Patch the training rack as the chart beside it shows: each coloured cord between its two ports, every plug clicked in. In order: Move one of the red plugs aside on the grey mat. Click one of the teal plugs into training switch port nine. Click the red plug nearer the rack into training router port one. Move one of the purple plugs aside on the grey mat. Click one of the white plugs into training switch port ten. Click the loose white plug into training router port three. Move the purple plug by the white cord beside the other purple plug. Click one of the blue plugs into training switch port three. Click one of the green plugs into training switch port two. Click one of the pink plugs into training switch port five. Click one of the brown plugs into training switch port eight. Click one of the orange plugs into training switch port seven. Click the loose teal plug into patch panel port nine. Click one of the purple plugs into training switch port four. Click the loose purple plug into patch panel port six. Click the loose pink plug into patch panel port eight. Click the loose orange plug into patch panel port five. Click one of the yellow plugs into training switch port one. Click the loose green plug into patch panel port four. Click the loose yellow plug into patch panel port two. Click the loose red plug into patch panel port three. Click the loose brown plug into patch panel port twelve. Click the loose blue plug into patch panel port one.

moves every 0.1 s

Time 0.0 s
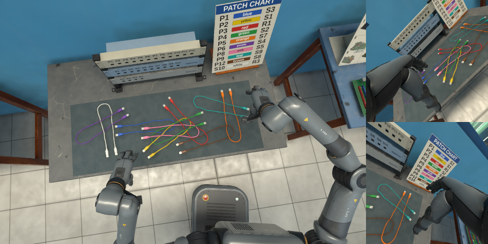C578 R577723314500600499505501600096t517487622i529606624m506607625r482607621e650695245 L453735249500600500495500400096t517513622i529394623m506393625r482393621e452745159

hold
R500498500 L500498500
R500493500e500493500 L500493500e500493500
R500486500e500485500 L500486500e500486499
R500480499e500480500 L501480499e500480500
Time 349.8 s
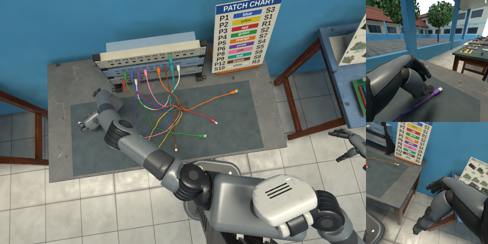C578 R675747274470595496494502600096t517487622i529606623m506607625r482607621e667715168 L375787308432573505538529588020t517472623i525435625m506435625r487460567e450697279

L501504500
hold
hold
hold
L494504502
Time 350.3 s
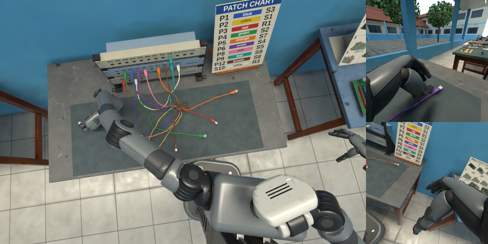C578 R675747274470595496494502600096t517487622i529606623m506607625r482607621e667715168 L375788308432573505538529588020t517472623i525435625m506435625r487460567e451698279

L488508504500500499500
L484514505
L483518505500501499500
L489519503
L494517501
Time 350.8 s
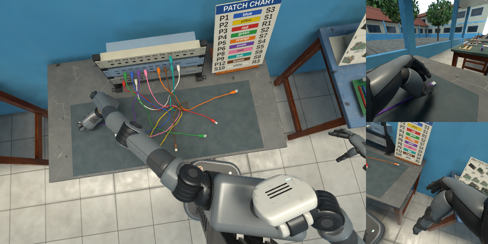C578 R675747274470595496494502600096t517487622i529606623m506607625r482607621e667715168 L368797310433574505539528588020t517472623i525435625m506435625r487460567e455712281

L498512501
L500507500
hold
hold
hold
L499503500t498499501i500503500m500503500
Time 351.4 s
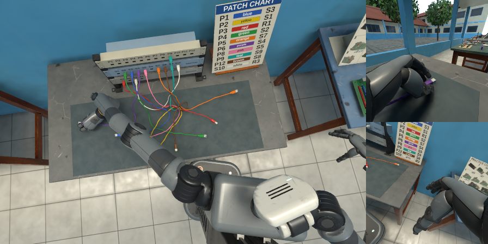C578 R676747274470595496494502600096t517487622i529606623m506607625r482607621e667715168 L368800311433574506539528588019t518471623i525435625m506435625r487460567e458718281

Lt499497501i499505500m500505500
Lt499497500i499506500m500505500
L499504499t499495500i499506500m500505500
R498499501 L499504498t499495500i499506500m500506500
Lt499498500i499506500
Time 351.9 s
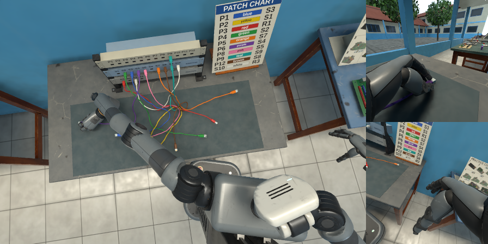C578 R676747274470595496494502600096t517487622i529606623m506607625r482607621e667715168 L368800310433574506539528588008t518467624i524442625m506442625r487460567e458719281

Lt499496498i500502499m500501499
R499499500 L500504501t500488496i500504498m500503498r500500498
Lt501482494i500506497m500505497r500500497
Lt501483494i499508496m500507497r500500497
Li499509496r500500497
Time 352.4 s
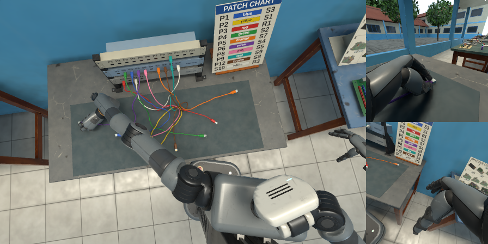C578 R676747274470595496494502600096t517487622i529606623m506607625r482607621e667715168 L368800310433574506539528588006t518464623i524443625m506442624r487460564e458719281

Lt501486495r500500497
L500502500r500500497
L500493500r500500497
L500481500
L500464500t501486495i500505498m500510495r500499497
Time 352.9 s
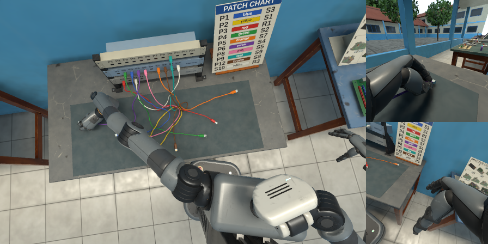C578 R675747274470595496494502600096t517487622i529606623m506607625r482607621e667715168 L368796311433574506539528588002t518463623i524448623m506441625r487460559e455712281

L502453500t501488496i500501500
L512451501t501486495i500502500m500511495
L523455505r500499499
L533462509500499499500t500486495
L541470512r500499499
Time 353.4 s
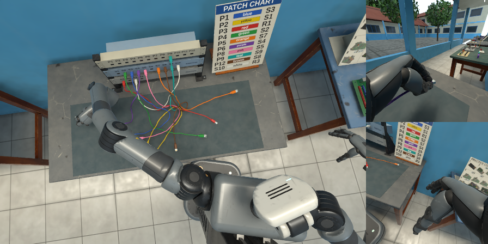C578 R675747274470595496494502600096t517487622i529606623m506607625r482607621e667715168 L377772313433574506539528588002t519463623i524448623m506441625r487458557e448686275

L546474514
L547475514
L547476514
L547476514500502500500
L548476514500510501500
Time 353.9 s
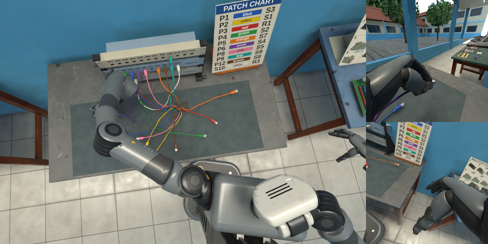C578 R675747274470595496494502600096t517487622i529606623m506607625r482607621e667715168 L399759319433574507540528587002t519462623i524448623m506441625r486458556e447676272

L547476512499518501500e498483487
L547476511499523501500m500512494
L547475511500524501500
L546475511500524501500
L546476512500524501500
